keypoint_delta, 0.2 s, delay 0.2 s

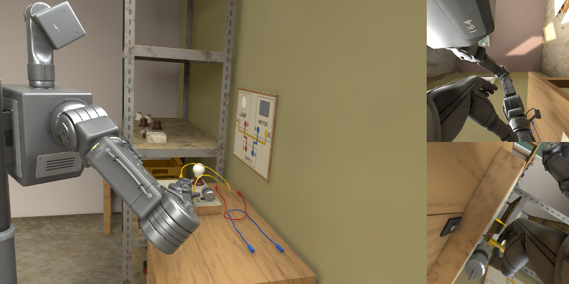R -35 421 1081, 67 24 70, -72 0 69, 1, tips 15 29 90, 15 48 91, 6 38 53, -8 36 47, -18 35 43. L -215 328 998, 80 52 -29, 6 42 91, 81, tips 13 10 103, 18 -89 104, 3 -90 105, -11 -90 102, -24 -88 86. Base. Camera 492, 1 21 98, 100 -7 0

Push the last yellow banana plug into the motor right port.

R501489501492525497499525491t503521487i505480485m500500500r500500500l500500500 L500500500 B500500500
